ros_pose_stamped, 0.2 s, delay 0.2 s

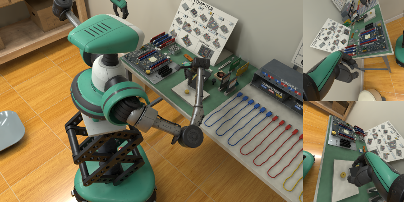R 449 -46 968, 0 0 -100, 21 98 0, 20, tips 15 23 124, 15 71 126, 7 44 74, -10 40 66, -21 39 60. L 293 571 1027, 1 1 -100, -73 68 0, 13, tips 15 -33 125, 24 -61 126, 7 -61 126, -10 -41 66, -21 -39 59. Base. Camera -123 -951 1964, 25 62 -74, 92 -38 -1
right_pose: {position: {x: 0.4488, y: -0.0456, z: 0.9684}, orientation: {x: -0.104, y: -0.995, z: -0.002, w: 0.001}}
right_gripper: {position: 0.0200}
right_thumb: {thumb_x: 0.0147, thumb_y: 0.0225, thumb_z: 0.1244}
right_index: {index_x: 0.0149, index_y: 0.0711, index_z: 0.1258}
right_middle: {middle_x: 0.0066, middle_y: 0.0439, middle_z: 0.0742}
right_ring: {ring_x: -0.0098, ring_y: 0.0402, ring_z: 0.0659}
right_little: {little_x: -0.0210, little_y: 0.0393, little_z: 0.0596}
left_pose: {position: {x: 0.2929, y: 0.5708, z: 1.0268}, orientation: {x: -0.401, y: 0.916, z: 0.001, w: 0.005}}
left_gripper: {position: 0.0131}
left_thumb: {thumb_x: 0.0154, thumb_y: -0.0326, thumb_z: 0.1247}
left_index: {index_x: 0.0240, index_y: -0.0609, index_z: 0.1261}
left_middle: {middle_x: 0.0067, middle_y: -0.0606, middle_z: 0.1255}
left_ring: {ring_x: -0.0097, ring_y: -0.0406, ring_z: 0.0660}
left_little: {little_x: -0.0214, little_y: -0.0395, little_z: 0.0595}
base: {forward: 0.0000, left: 0.0000, turn_left: 0.000}

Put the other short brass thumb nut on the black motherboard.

right_pose: {position: {x: 0.4487, y: -0.0454, z: 0.9679}, orientation: {x: -0.104, y: -0.995, z: -0.002, w: 0.001}}
right_gripper: {position: 0.0203}
right_thumb: {thumb_x: 0.0148, thumb_y: 0.0230, thumb_z: 0.1244}
right_index: {index_x: 0.0149, index_y: 0.0708, index_z: 0.1258}
right_middle: {middle_x: 0.0065, middle_y: 0.0441, middle_z: 0.0739}
right_ring: {ring_x: -0.0099, ring_y: 0.0403, ring_z: 0.0655}
right_little: {little_x: -0.0215, little_y: 0.0392, little_z: 0.0590}
left_pose: {position: {x: 0.2931, y: 0.5709, z: 1.0265}, orientation: {x: -0.401, y: 0.916, z: 0.000, w: 0.004}}
left_gripper: {position: 0.0137}
left_thumb: {thumb_x: 0.0154, thumb_y: -0.0322, thumb_z: 0.1247}
left_index: {index_x: 0.0240, index_y: -0.0608, index_z: 0.1261}
left_middle: {middle_x: 0.0068, middle_y: -0.0599, middle_z: 0.1256}
left_ring: {ring_x: -0.0097, ring_y: -0.0406, ring_z: 0.0661}
left_little: {little_x: -0.0209, little_y: -0.0395, little_z: 0.0592}
base: {forward: 0.0000, left: 0.0001, turn_left: 0.000}
